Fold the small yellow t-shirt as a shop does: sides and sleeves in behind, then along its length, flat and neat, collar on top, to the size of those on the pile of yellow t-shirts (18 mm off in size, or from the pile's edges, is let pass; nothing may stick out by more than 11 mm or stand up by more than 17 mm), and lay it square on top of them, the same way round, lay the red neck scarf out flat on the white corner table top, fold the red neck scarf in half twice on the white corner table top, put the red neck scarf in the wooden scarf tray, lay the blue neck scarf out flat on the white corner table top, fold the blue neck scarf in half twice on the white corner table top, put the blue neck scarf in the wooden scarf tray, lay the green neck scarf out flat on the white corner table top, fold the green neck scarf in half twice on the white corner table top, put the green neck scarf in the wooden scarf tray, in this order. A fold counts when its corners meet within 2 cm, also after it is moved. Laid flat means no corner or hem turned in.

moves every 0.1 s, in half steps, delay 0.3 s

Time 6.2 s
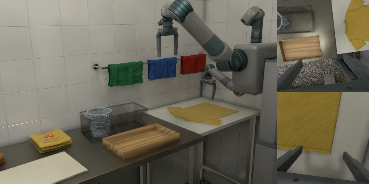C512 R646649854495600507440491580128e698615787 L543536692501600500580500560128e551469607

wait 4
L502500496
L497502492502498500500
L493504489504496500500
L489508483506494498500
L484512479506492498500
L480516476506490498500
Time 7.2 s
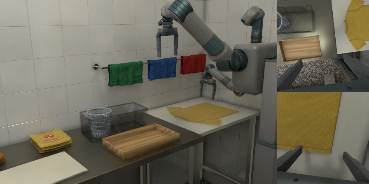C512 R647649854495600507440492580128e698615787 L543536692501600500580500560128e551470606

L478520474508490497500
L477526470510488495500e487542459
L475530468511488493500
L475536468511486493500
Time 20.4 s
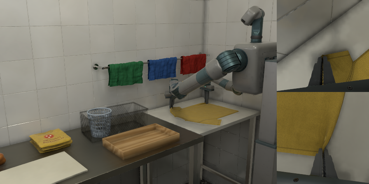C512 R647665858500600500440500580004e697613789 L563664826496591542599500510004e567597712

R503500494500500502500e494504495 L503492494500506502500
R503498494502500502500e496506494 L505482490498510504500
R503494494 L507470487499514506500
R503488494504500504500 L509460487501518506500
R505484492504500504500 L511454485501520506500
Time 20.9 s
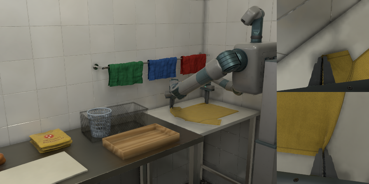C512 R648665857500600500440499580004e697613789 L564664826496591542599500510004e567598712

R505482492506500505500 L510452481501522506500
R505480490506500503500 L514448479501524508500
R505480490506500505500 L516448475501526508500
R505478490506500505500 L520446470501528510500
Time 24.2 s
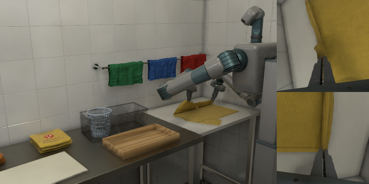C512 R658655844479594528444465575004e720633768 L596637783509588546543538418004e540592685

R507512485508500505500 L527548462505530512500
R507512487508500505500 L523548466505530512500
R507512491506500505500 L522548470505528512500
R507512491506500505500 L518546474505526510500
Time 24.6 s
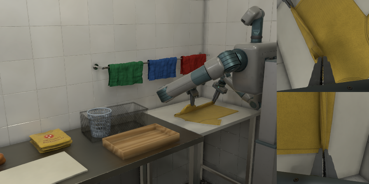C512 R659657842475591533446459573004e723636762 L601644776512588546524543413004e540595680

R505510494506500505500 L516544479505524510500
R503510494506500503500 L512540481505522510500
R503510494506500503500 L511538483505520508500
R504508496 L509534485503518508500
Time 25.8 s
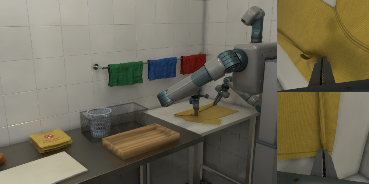C512 R661662839470587540449450570004e730640752 L607661768516587547490549413004e540600673

hold
R502500498
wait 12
R504498496 L500498500
R505498492 L498498502
R509498487 L498498504
R509496485500500500514 L498498504500500502514
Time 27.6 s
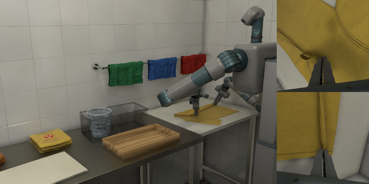C512 R661662839470587540449450570004e730640752 L607661768516587547490549413004e540600673

R509494487 L500496500
R507492489500500500525 L500492498500500500517
R507490491 L502490496
R507490489500500500506 L503488492500500500506
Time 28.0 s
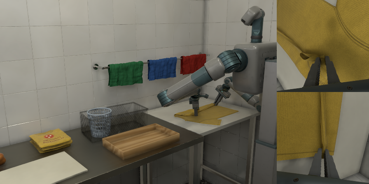C512 R662662838470587540449450570018e731640751 L606661769515587547490549413018e540599673

R509488487 L507490485
R511490483e501504490 L510490481
R512488481 L512488475
R512488481 L512486471
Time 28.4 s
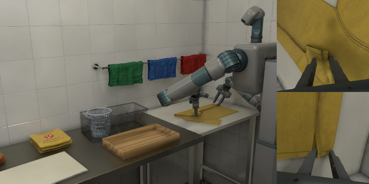C512 R663661836470587540449450570039e732640751 L607660768515587547490549413040e540599673

R514484481 L511480465
R514480481 L513476463
R513474483 L509468465498500500500
R511472485498500498500 L505464467496496500500
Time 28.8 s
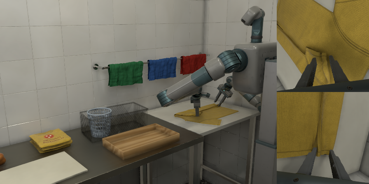C512 R665659834470586540449450570040e733641749 L608658765515587547490549413040e539599672

R507470489496500496500 L498458474490494501500
R505468492492500495500 L494456476484490501500
R503466494489500493500 L490452479480488504500
R504464496489500491500 L492450479478488504500
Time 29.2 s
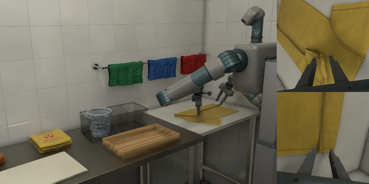C512 R667655831470587540448450570040e735641748 L609653759515587546491548413040e538598670

R502460496489500491500e468484549 L492446481480488504500
R502460496489500491500 L493446483480488504500
R502462496489500493500 L493448483482488503500
R502464498489500493500e488474551 L493450487484490503500
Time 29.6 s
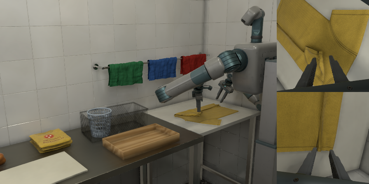C512 R668650831474590535447456572040e732639754 L608646756511592538496538408040e537594675

R502468498492500495500e500474548 L495456488486490501500
R502472498494500495500e508474546 L497464490488492501500
L499476494
R502490498 L500486496
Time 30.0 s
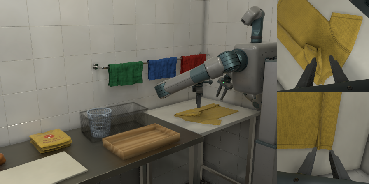C512 R668645830477592530445462574040e728636761 L607638754507595530501530405040e536588682

hold
hold
hold
hold
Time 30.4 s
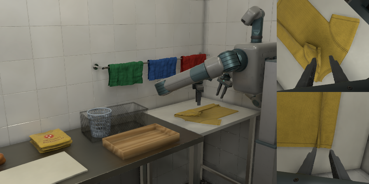C512 R668642830479594528444466576040e730633767 L606634753506596526504525403040e536585685

R496498500 L500498498 B499500499
R492498503500498500500 B498501497
R486498505 B497503494
R481496508500496500500 B496504492
R473496512500494500500 B494505490
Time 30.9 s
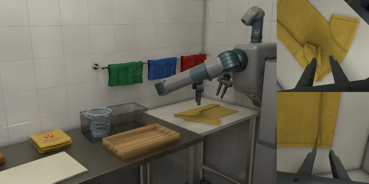C512 R668642830480594528444466576040e730633767 L606634753506597525504525403040e537585685

R465496515500494500500 B493505489
R461498519500494500500 B492506487
R456498522500492502500 B491507485
R452498524500492502500 B490508483
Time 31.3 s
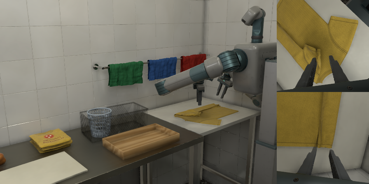C512 R669642830480594527444466576040e730632766 L609634752507597525501525403040e537585686

R446496527502490502500 B489509481
R440498527502490500500e454482528 B488510480
R438498531502490500500e450480530 B488510480
R434496532500488500500e446478531 B488510479
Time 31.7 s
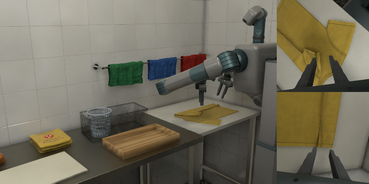C512 R669642830479594527445466576040e730630763 L613634751508597525497525403040e538585688

R435496534500488500500 B487510478
R433498536500488500500 B487511477
R433498536502488500500 B487511478
R433496534502488502500 B487511478
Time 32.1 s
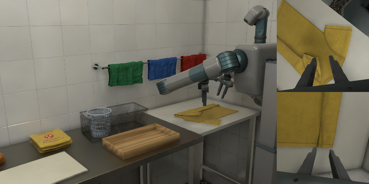C512 R669642829480594527445466576040e729627758 L618634748509597525491525404040e539584690

R431496534502488502500 B487510478
R435496534500488502500 B488510478
R437498533500490500500 B488510479
R440498531500490500500 B488509480
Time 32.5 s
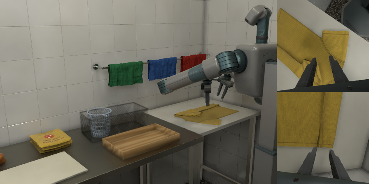C512 R669642829480594527445466576040e727623753 L623634745511597524485525404040e541584692

R442496529502490500500 B489508482
R448496526502490500500 B490508483
R452498524 B491508485
R456498522500492502500 B492507486
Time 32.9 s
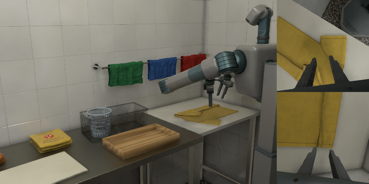C512 R669642830480594527445466576040e726618749 L627634742512597523479525405040e543584694

R461498519e463482517 B493505488
R469496517500494500500 B494504490
R477498512 B496504493
R483496507502496500500 B497503495
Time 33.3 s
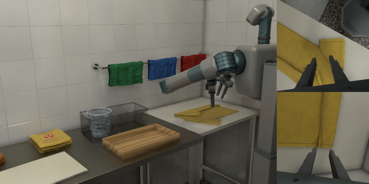C512 R669642830480594527445466576040e724614746 L631634740513597523475525407040e544584695

R486496505 B498502497
hold
hold
hold
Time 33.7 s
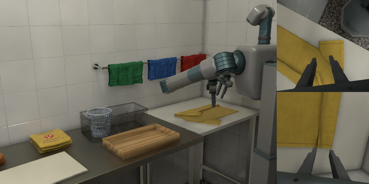C512 R668642830480594527444466576040e721612744 L633634738514597522473525407040e545585696

R505498492498500498500 L504498496500494500500
R511498485 L503498492498488500500
R516500479496500496500 L505500488496482498500
R520502474496500496500 L507500485496476498500
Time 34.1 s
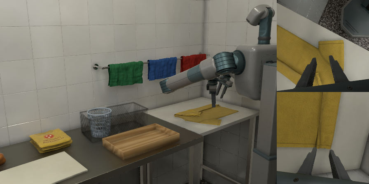C512 R667642830479594528444465575040e721612744 L633634738514596522473525407040e545585696

R522502470494500495500 L509502483494472499500
R523504468492500495500 L509502483494470501500
R525506466492500495500 L508504481494466499500
R527508464492500495500 L508504481494464499500
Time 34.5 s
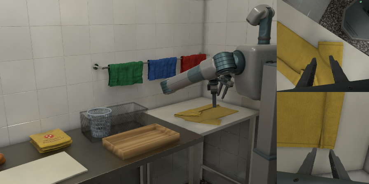C512 R669642828481595526443468576040e722613743 L633634737512597522481524405040e546586697

R527508462491500493500 L508506479492462499500e517506511
R529510459489500493497 L508508479492460499500e515494517
R531512459489500491500 L508510479492458499500e513492517
R531514459489500491500 L508514481492456499497e513492517
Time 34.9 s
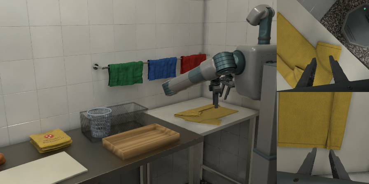C512 R674643822484596521442473577040e725614742 L634635734509598520501520402040e549589698

R531516459489500491500 L508514481490454499500e511488517
R529518457487500491500 L508518481490454499500e512484519
R529518457487500491500 L506520481490452499500e511494513
R529520459487500491500e520504496 L506524481490452499500e511498509
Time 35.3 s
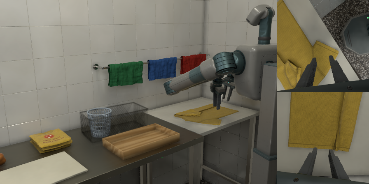C512 R679646816489598516441480579037e727616740 L636637731505598517524516404037e552588700

R529520459489500493500e532500499 L505524484492452499500e510506505
R529522461489500493497e543494504 L505526484492454497500e508506503
R529522461489500493500e547490506 L505528486492454497500e508514499
R527522464489500491500e545486510 L505530488490454497497
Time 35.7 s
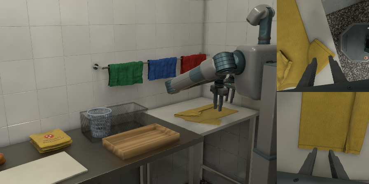C512 R683649810493599509441489580037e730617739 L637640729502599512549510414037e554587703

R525522464489500493500e545484508 L503532488490456499500
R523522468492500495500e545484508 L503534490492456499500
R522522470494500497500e547486504 L501534492492458499497
R520522472e546488502 L501534492494460499500
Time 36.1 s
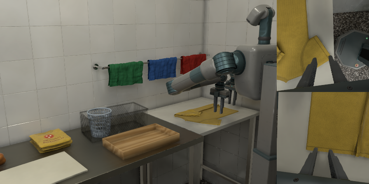C512 R688653804498600504440496580034e737617739 L638645727500600508570505429037e556589703

R518524474e542490498 L501532494494464499500
R514524477e538494495 L501532494494466499500
R512524479e530496496 L500536496496474498500
R513522483e528496496 L500544496
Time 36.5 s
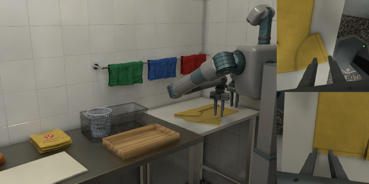C512 R691657799500600500440500580034e745615739 L638651726500600503585502447034e558594701

R509520483e524494498 L500550496498492500500
R507516485e522492500 L500552498
R505516490e516490503 L500544498500498500500
R503516494e512490505 L500532498
